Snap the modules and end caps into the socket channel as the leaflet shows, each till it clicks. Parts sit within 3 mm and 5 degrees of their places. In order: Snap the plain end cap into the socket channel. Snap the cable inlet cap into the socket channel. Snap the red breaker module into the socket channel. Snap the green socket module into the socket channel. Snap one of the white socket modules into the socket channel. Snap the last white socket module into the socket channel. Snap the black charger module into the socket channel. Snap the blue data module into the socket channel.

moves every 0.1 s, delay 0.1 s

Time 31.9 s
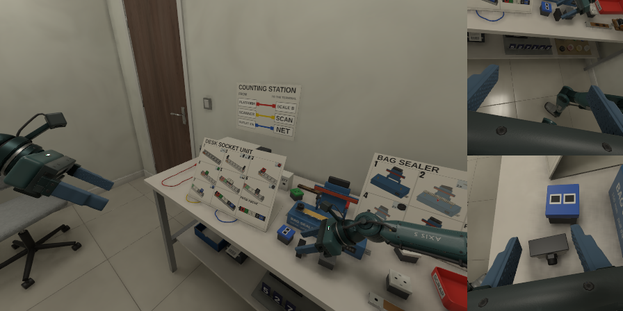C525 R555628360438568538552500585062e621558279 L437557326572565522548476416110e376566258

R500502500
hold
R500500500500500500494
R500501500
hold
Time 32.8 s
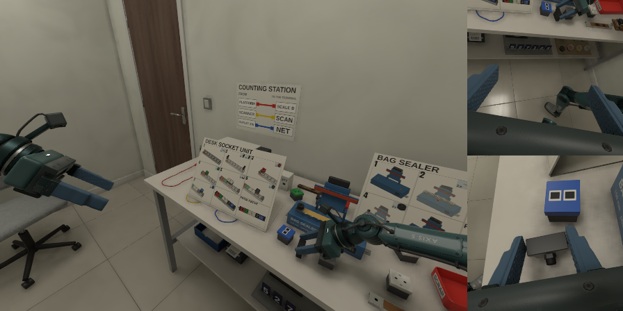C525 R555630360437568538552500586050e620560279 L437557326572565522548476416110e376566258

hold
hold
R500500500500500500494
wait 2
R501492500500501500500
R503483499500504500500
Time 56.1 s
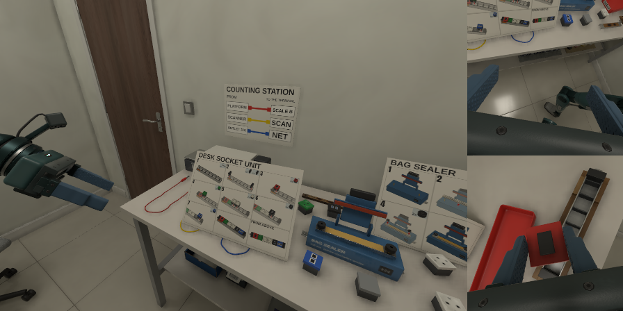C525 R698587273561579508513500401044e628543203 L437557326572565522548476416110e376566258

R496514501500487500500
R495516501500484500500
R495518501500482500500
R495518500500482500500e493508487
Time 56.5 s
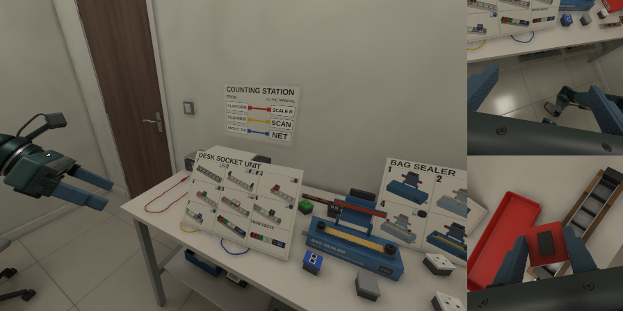C525 R696593273558579520532500405044e626544199 L437557326572565522548476416110e376566258

R495518500500482500500
R495518501500482500500
R495519500501482500500
R494519500501482500500
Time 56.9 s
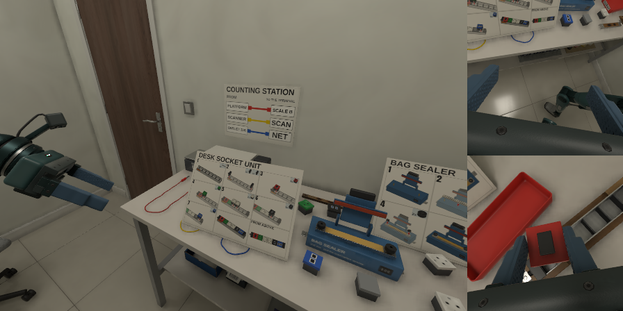C525 R694601274552578535556500417044e623546194 L437557326572565522548476416110e376566258

R493519500501482499500
R492519500501481499500e495513493
R493519500502482498500e494517493
R493518500502484498500e494518494
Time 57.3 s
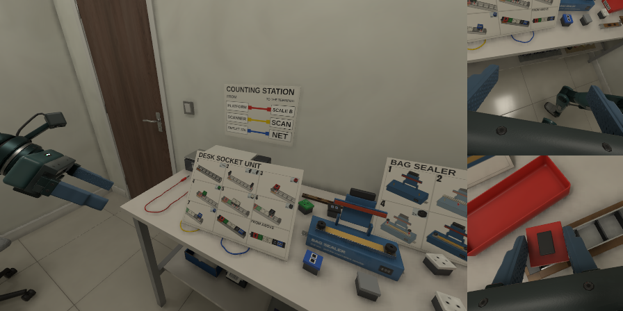C525 R691608274541577549576500435044e621549191 L437556326572565522548476416110e376565258

R493516500503486498500e495517496
R495512500502490498500e495517497
R497507500502494499500e496513498
R498504500
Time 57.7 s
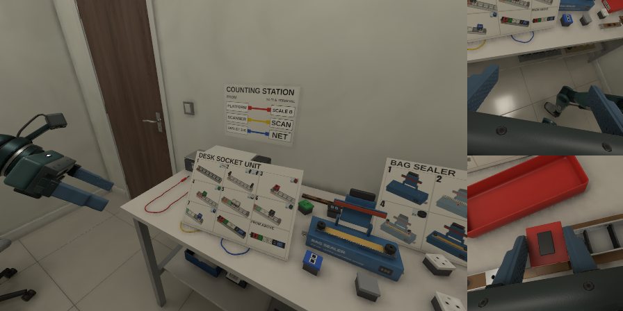C525 R689615274535573558586500449044e619558189 L437557326572565522548476416110e376566258

R499501500500499500500
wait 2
R500500500
hold
R500503500501500500500
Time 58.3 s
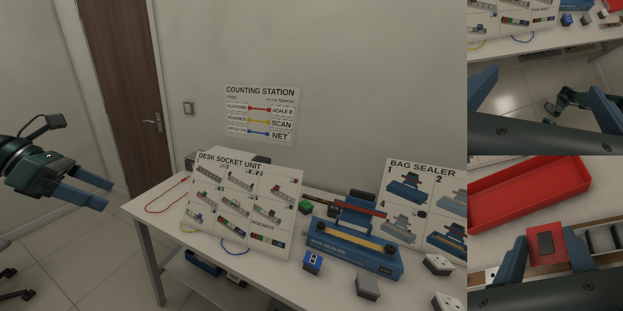C525 R689615274534573559587500450044e618559189 L437557326572565522548476416110e376566258

R500507501502499501500
R500512501502499501500
R501515501
R500515501
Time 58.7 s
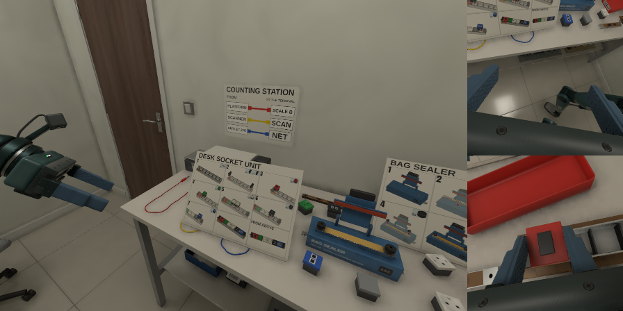C525 R689619274532572561587502451044e618562189 L437557326572565522548476416110e376566258

R500515500
R499515499
R499514499
R499511499
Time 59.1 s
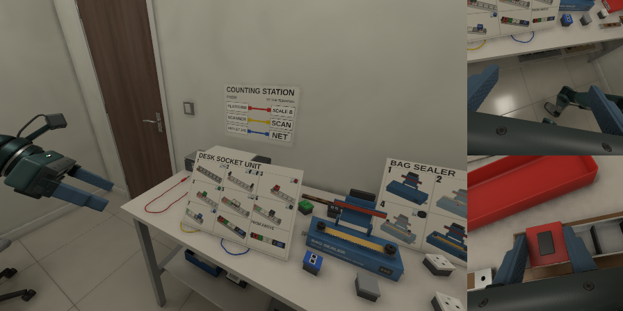C525 R689624275533571562587502451044e619564191 L437557326572565522548476416110e376566258

R499508500
R499506499
R499502499
R499500499500500501510
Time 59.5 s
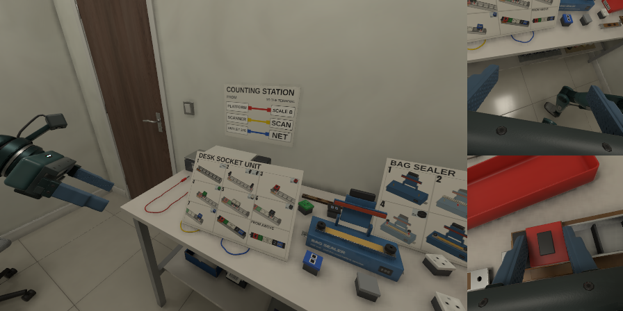C525 R689626275533571562587502451044e618565191 L437557326572565522548476416110e376566258

R499500500500500501509
R499499500
hold
R500497500
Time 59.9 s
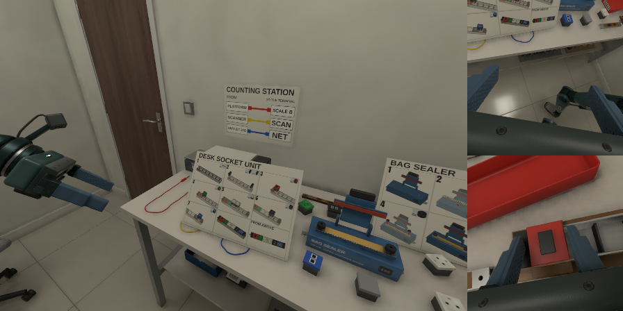C525 R689626275533572562587503451053e618565191 L437557326572565522548476416110e376566258

R500494500
R500492501499500499500
R500493501499500498500
R500496501499500498500e500499499
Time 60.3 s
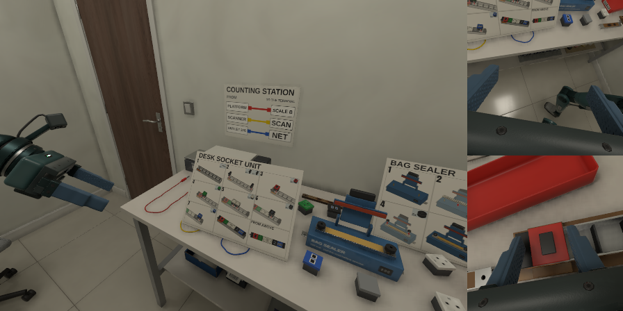C525 R689623275533572561587501451053e619564190 L437557326572565522548476416110e376566258

hold
hold
hold
R500500500500500500494
hold
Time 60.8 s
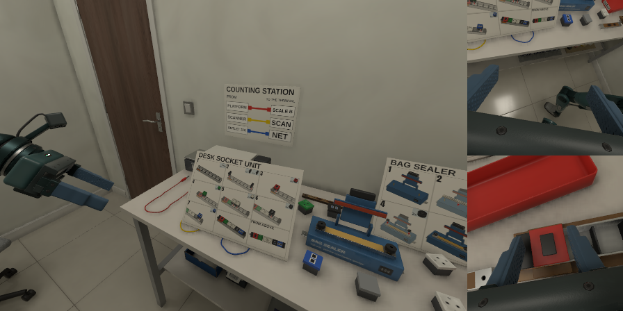C525 R689622275534572560587500451053e618563190 L437557326572565522548476416110e376566258

R500500500500500500494
R500500500500500500494
R500500500500500500494
R500500500500500500494
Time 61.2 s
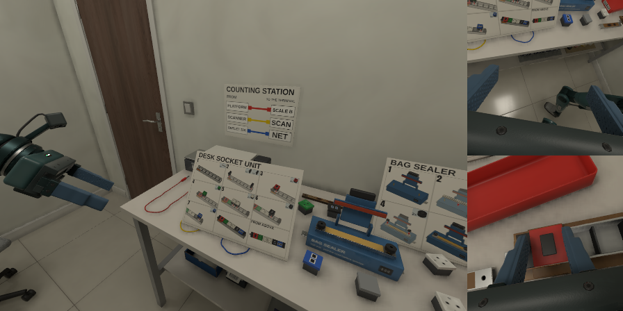C525 R689622275534572560587500451041e619563190 L437557326572565522548476416110e376566258

R500500500500500500494
R500500500500500500494
R500500500500500500494
R500500500500500500495
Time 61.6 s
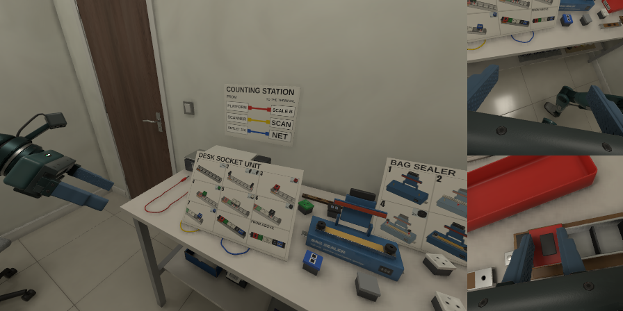C525 R689622275534572560587500451029e619563190 L437557326572565522548476416110e376566258

hold
hold
R500502500
R500506500
R500510500
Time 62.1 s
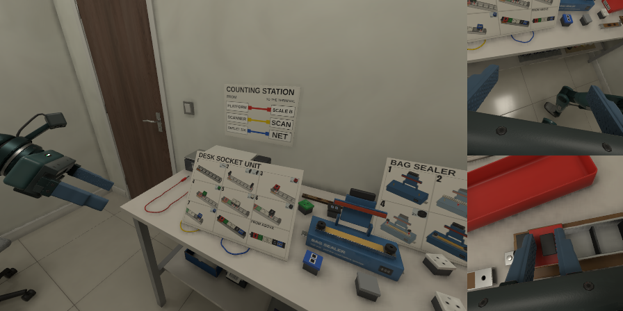C525 R689623275534572560587500451024e619563190 L437557326572565522548476416110e376566258

R500511500
R500513499
R501516499
R500515499
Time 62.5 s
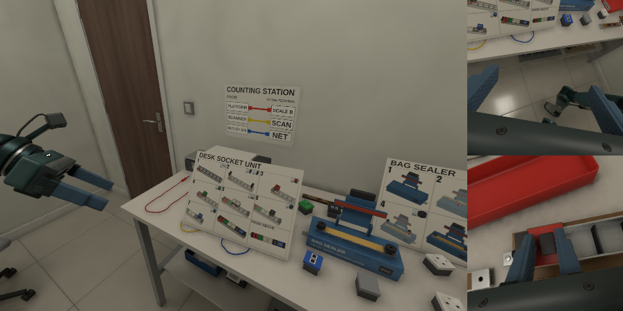C525 R689625275535571561587500451024e619565191 L437557327572565522548476416110e376566258

R500511499
hold
hold
R500504499
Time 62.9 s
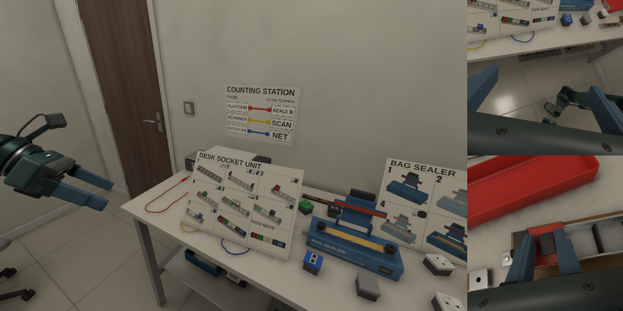C525 R689626275535570562587500451024e619565191 L437557327572565522548476416110e377566258

R500497499
R499490501498498501500
R496482504498495501500
R492479507497491501500
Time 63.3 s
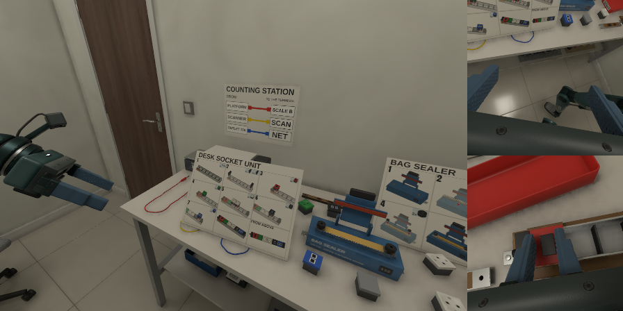C525 R688623275533572561588500452024e619563191 L437557326572565522548476416110e376566258

R489479510496487501538e503496503
R486480512496484502500
R485481513496483502500
R485483514495482502500
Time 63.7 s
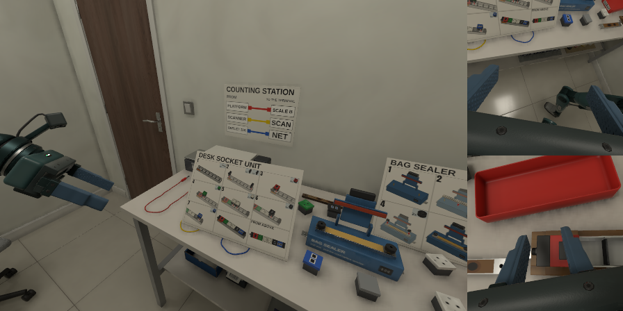C525 R683615279519576562596500470044e620561192 L437557326572565522548476416110e376566258

R485483514495482501500
R485483513495482501500
R485483512495483501500
R485483513495483501500
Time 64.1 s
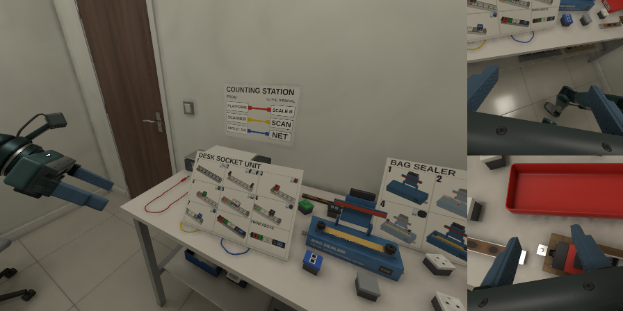C525 R677607285502580560600500496062e624558196 L437557326572565522548476416110e376566258

R485483513495482500500e509495516
R485482513495482500500
R485482513496482499500
R485482513496482499500
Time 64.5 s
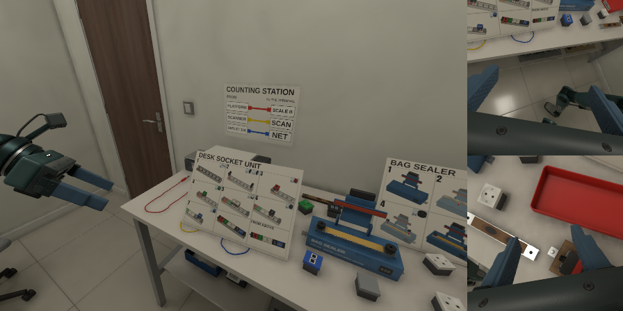C525 R671600290488584553598500522062e628555203 L437557326572565522548476416110e376566258

R485481513495482499500
R485481513495482499500
R485481514496482499500
R486480514497482498500
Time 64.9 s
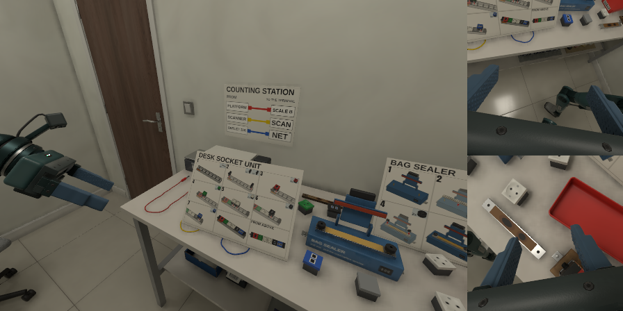C525 R664592295477588543588500547062e631551211 L437557326572565522548476416110e376566258

R486480514497483498500
R487482512497484498500
R488484511497486498500
R491488508498490499500
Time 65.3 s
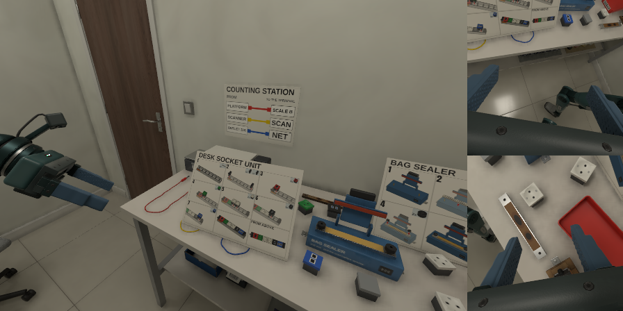C525 R658584300471590532574500567062e634548220 L437557326572565522548476416110e376566258

R495492505499494499500
R498497502500497500500
R499499501
hold
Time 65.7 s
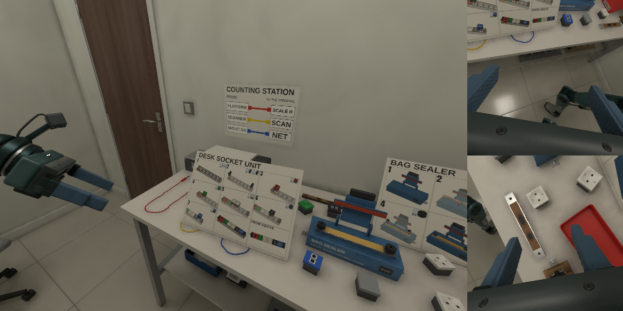C525 R656581302469591529569500573062e634547224 L437557326572565522548476416110e376566258

hold
hold
hold
R500500501
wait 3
B503499504
B512495515
